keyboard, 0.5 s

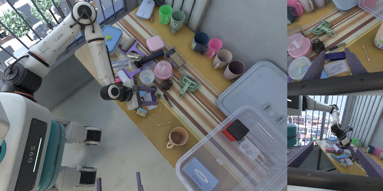R -85 721 -70, -14 7 99, 99 -5 14, 128. L 55 883 285, 72 68 15, 20 0 -98, 58. Camera 986, 0 95 31, 100 0 0

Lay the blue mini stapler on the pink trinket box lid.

L> d2 r13 w40 q3 x10
